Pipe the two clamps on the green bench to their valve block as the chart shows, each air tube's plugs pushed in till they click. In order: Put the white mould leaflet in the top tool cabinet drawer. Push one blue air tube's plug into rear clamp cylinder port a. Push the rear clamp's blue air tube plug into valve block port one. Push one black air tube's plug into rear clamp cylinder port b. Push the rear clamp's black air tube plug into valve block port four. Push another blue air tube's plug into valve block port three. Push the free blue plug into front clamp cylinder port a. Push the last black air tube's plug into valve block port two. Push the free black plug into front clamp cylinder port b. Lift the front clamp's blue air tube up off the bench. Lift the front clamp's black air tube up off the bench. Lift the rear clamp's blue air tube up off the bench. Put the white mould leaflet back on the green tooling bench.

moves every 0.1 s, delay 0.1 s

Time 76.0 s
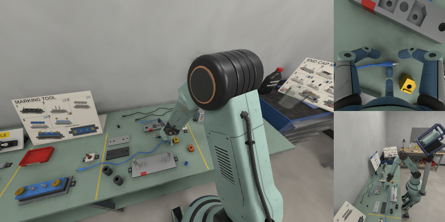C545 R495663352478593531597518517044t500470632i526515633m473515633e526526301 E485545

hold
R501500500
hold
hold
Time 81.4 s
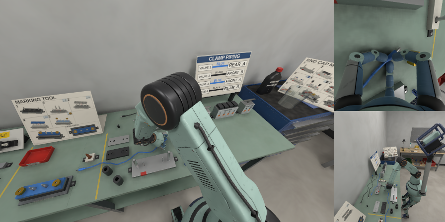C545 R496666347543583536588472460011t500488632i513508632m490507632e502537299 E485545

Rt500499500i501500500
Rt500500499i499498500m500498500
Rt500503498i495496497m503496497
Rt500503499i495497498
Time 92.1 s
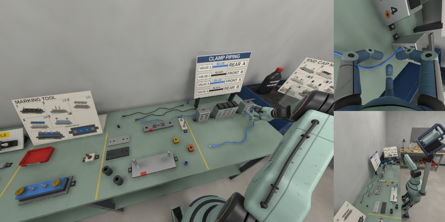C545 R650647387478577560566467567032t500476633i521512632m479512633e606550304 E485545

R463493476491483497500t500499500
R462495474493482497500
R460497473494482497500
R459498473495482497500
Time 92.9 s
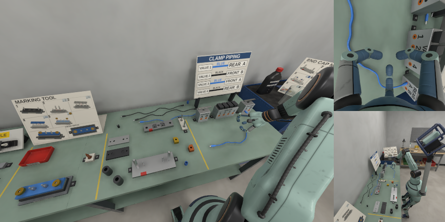C545 R615644362461586532520473594034t500475633i521512633m479513633e591533299 E485545

R462504474498481500500
R464506475498481501500
R466508476499480501500
R468509478499481502500
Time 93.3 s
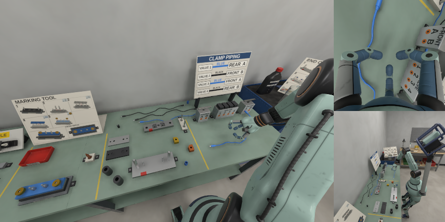C545 R599647351454586519492474596034t500475633i521512633m479513633e585529297 E485545

R471510479499481503500
R474511481500481503500
R474513481500481504500
R476512483500483504500
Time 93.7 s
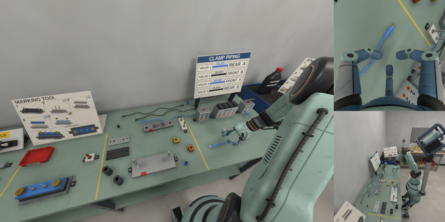C545 R587651341446584505467473591034t500475633i521512633m479513633e583530300 E485545

R485508490500490502500
R493504497
R499502500
hold
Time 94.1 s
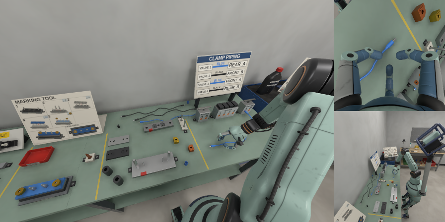C545 R583654339444583501460472587034t500475633i521512633m479513633e583531301 E485545

hold
hold
R492508499500502500500t500501500m501499500
R485516499500504500500t500503499i497498498m504498498
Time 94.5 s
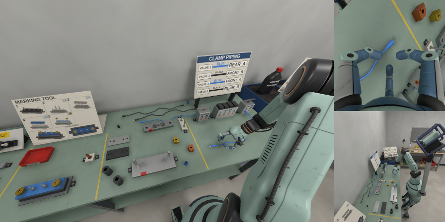C545 R582655339444583501461472588034t500475633i521512633m479513633e583531302 E485545

R482520499500504500500t500504500i497498500m503498500
R485519499500504500500t500503499i496498498m504498498
R491517499t500502501i499499501m501499501
R496514500501501500500t500502499i497498499m504498498
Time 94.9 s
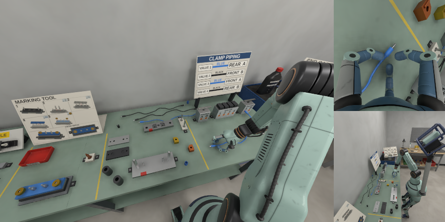C545 R576663338444583504465473590026t500479632i518510631m482510632e583534306 E485545

R499510500t500499501i501501501m499500501
R500505500t500499500i500500501
R500504500m498501501
Rt500498502
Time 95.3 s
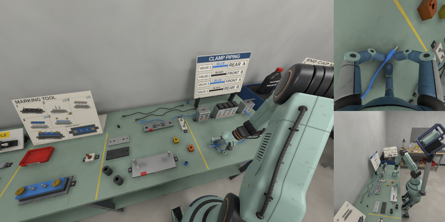C545 R575665338445583504466473590024t500481631i518510632m482510632e584535307 E485545

hold
Rt500497503
R500503501501500501500t500503502i496497500m504498500
Rt500504502
R500502501t500504501i495497500
R499501501t500504500i495498500m504497500
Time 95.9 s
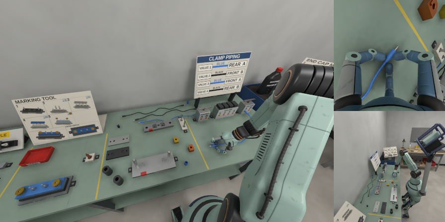C545 R575665338445583504466473590018t500484632i515508633m485509632e583535307 E485545

R499500501t500504500i495498500m504497500
Rt500504500i499500500
Rt500499500m504498500
Rm502499500
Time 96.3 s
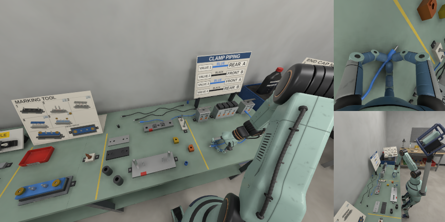C545 R575665338444583505466472590011t500487633i512507633m489507633e584535307 E485545

Rt500503497i495497497m504498497
Rt500505498i494497497m503498497
R500499500t500505498m503498497
R500495500i496497498
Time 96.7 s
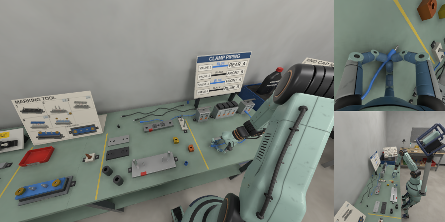C545 R575665338444583505466472590008t500487633i510506631m490506632e584535307 E485545

R500489500m504497496
R500481500t500505497i497498498m506496496
R500478500i497498498m506495495
R500486500t500506496i495497497m507495495
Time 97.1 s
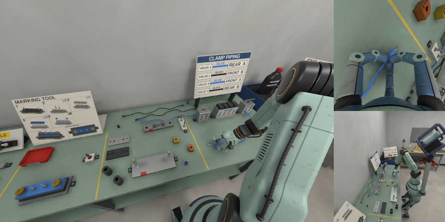C545 R575659338444583505466472590006t500488633i508504630m490507632e581531303 E485545

R500495500
hold
R500500500
R501499501500501500500
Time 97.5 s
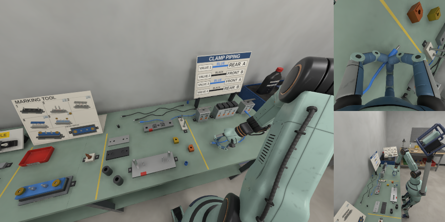C545 R575657338444583505466472590003t500489632i505503628m491507632e580530302 E485545

R507495506500508500500
R513490511500515500500
R516487514500518501500
R516486515501519501500
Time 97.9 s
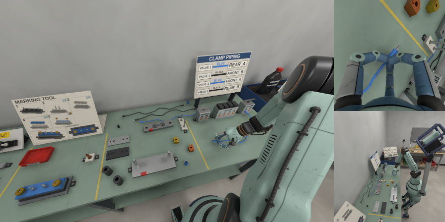C545 R579654342445583513480472594002t500489632i505503628m491507632e581528299 E485545

R515487514501519500500
R515488514500519500500
R515491515500519501500
R516494516501519501500
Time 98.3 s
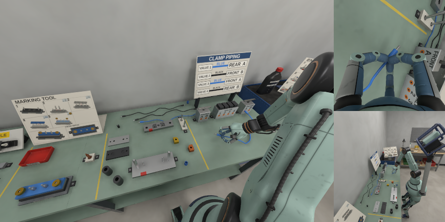C545 R586648349451582528507472596002t500489632i505503628m491507632e581526296 E485545

R515497517501518501500
R515500518501518500500
R514504518502518500500
R514506519502519501500t500506496m507494494
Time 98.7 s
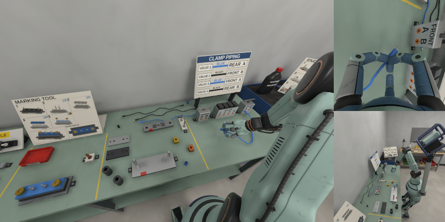C545 R593648357459582541533471590002t500489632i505503628m491507632e582526296 E485545

R515509519502519501500t500507496i496498499m508494494
R515511520502519500500i495497498m509493493
R514513521502519500500t500508495i495497497m510493492
R514514521502519501500t500509495i494497497m510492492
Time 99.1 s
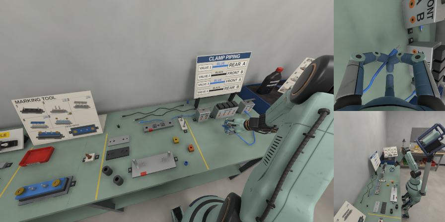C545 R598651364470580551554470579002t500489632i505503629m491507632e583528299 E485545

R514515521502518501500t500509494
R512513519501517500500
R507508513501511500500
R502502507
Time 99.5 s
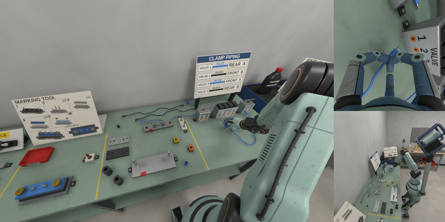C545 R605658374485579559575470559002t500490633i504503629m491507633e584534305 E485545

Rt500508495i495497497m510493492
Rt500507496i497498499m508494494
hold
Ri496498498
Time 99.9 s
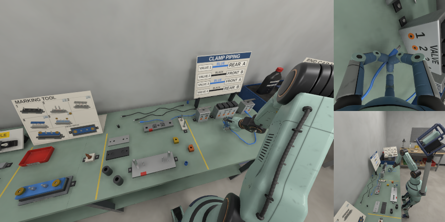C545 R605658375486579560575469558002t500490633i505503629m491507633e584534305 E485545

R499500501t500507495m508493493
R497499508499502499500
R495498516498504499500
R494497520497504499500
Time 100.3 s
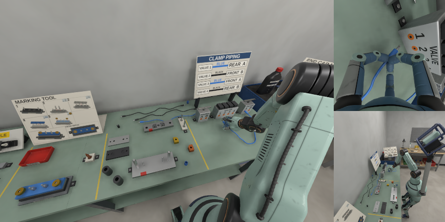C545 R605658378488579559576469557002t500490633i504503630m491507633e582534306 E485545

R494497519498504500500
R496498514499503500500
R498500509
R499501506
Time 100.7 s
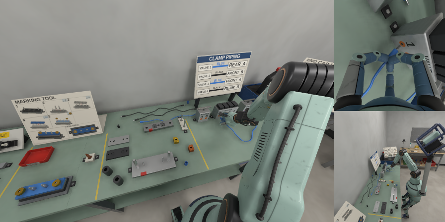C545 R603657385491581558579471554002t500490633i504503629m491507633e579535308 E485545

R500501505
R500501505
R500502504
hold
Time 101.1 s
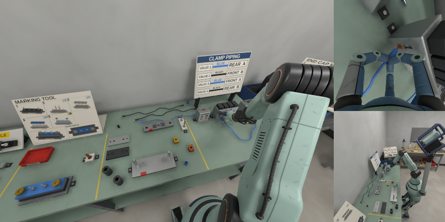C545 R602658387491581558579471554002t500490633i504503629m491507633e579536310 E485545

hold
R500500501t500508495i496497498m509493493
Rt500507495
Rt500508494i495496497m510492492
R499500503502500500500t500510493i493495495m512491490
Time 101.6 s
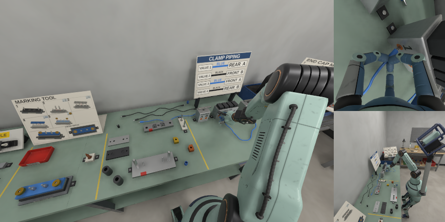C545 R603658387491581558579471554002t500490634i504503629m491507634e579536310 E485545

R498499505505500501500t500511492i492495494m513490489
R497499507508499502500
R498499508509500502500
R498499508508500501500i492495494m514491488
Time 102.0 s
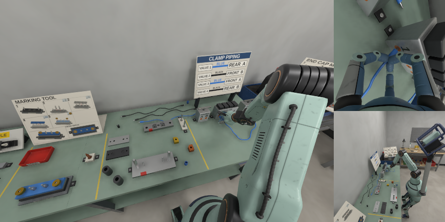C545 R602658389489576564579468552001t500490634i504503629m491506634e581537310 E485545

R498499510507500500500
R497500511
R497500512
hold
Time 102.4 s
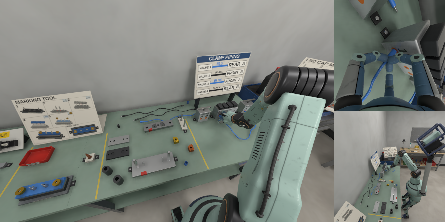C545 R602657391489571569580464549001t500489634i504502629m491506634e581538311 E485545

hold
R499500505
R500500501
R500500499
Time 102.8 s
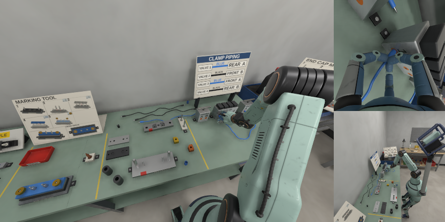C545 R601657391489571569580464549001t500489634i503502629m490505634e581538311 E485545

R501500497
R501500497
Rt500511492m513492489
Rt500512492m514491488
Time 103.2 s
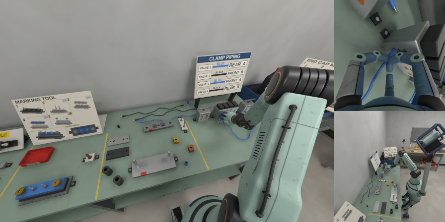C545 R602657390489571570580464549001t500490634i504503630m491506634e582538310 E485545

hold
R500500500
Rt500512491i491494493m515490488
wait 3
Rt500509493i495496495m511492490
Rt500500496i503501500m503497495
Rt500493498i510505502m495502498
Rt500492499i512506503m493503499
Rt500492500m492503500
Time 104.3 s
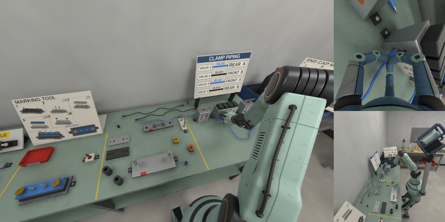C545 R602657390489571570580464549007t500487632i508505631m490507632e581538310 E485545

Rt500497500m496502500
hold
hold
hold
R502497493t500497500i503502500m498501500
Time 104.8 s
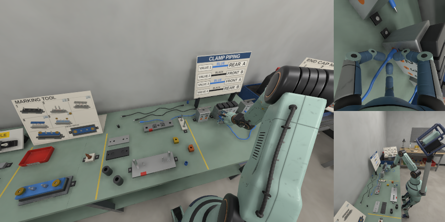C545 R602657390489571570580464549020t500482632i516508633m484509632e581538311 E485545

R503492487t500496500i504503500m497502500
R504479486
R503466487m497501500
R502460488
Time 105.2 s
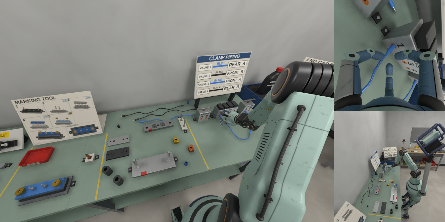C545 R603649384489571570580464549028t500478632i519511633m482511632e580531304 E485545

R500460488499499500500t500499500i501501500m498501500
R492463491498496500500
R482469495497494500500t500498500i502501500m498501500
R468476501495491499500
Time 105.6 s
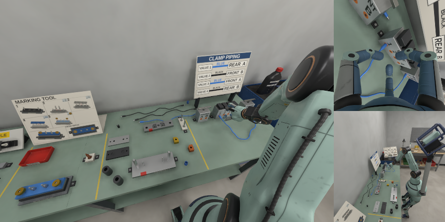C545 R599633380486572568577465553031t500477632i520512633m480512632e573521294 E485545

R457483505494487498500t500498500m499501500
R450488507494485498500
R449493507495484499500
R447495507496484499500
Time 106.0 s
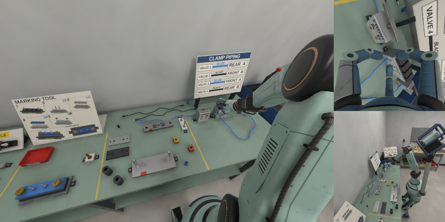C545 R582627382477578559565468568033t500475632i521512633m479512632e566518291 E485545

R447497507498484499500
R446498506498484499500
R447499506498484499500
R447499507499483499500
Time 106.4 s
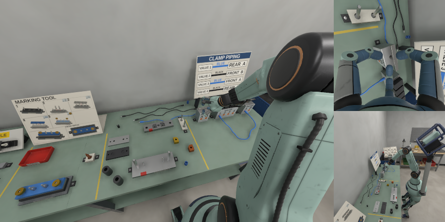C545 R555626385465581547544469585034t500475632i521512633m479513632e558518293 E485545

R447500507499483499500
R446500507499483499500
R446500506499484499500
R447499506499484499500
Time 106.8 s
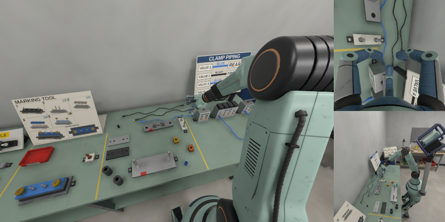C545 R532627387456582536521470593034t500475632i521512633m479513632e552520297 E485545

R447499506499484499500
R445500507499484499500
R446500507500484499500
R446500506499484499500
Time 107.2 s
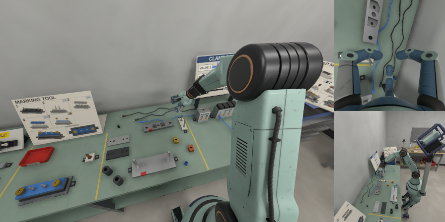C545 R511626389452584525500471596034t500475632i521512633m479513632e546523301 E485545

R447499506499484499500
R447501507499484499500
R448504507499484500500
R449508506500484500500
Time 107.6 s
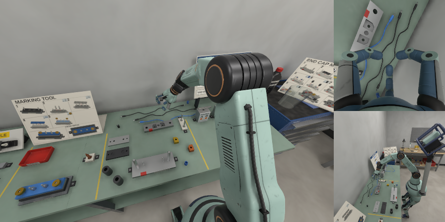C545 R486627392449585510473474593034t500475632i521512633m479513632e535532311 E485545

R451512505500484500500
R454517505500483501500
R457523506500483502500
R461531505500484502500
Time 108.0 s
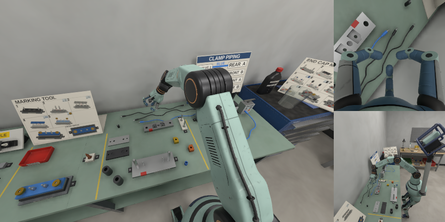C545 R466634394448585496451474583034t500475632i521512633m479513632e525547321 E485545

R463537504500484503500
R464539504500484503500
R468537504500486503500
R480524502500491502500
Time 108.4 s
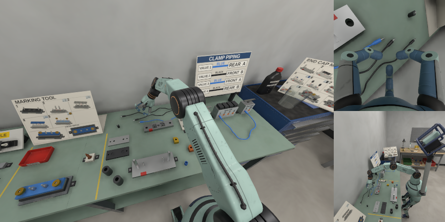C545 R450650395447583483434472570034t500475632i521512633m479513632e516570330 E485545

R492510501
R499501500
hold
hold
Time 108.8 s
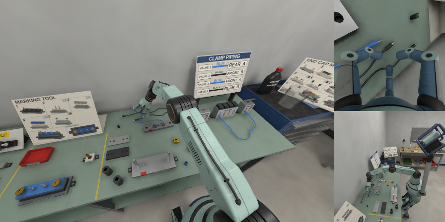C545 R448653395447583482432472568034t500475632i521512633m479513632e515575331 E485545

hold
R491506497t500502500i498499499m502499499
R483512493500499500500t500504499i495497497m505497498
R479515492t500501500i498499499m501499500
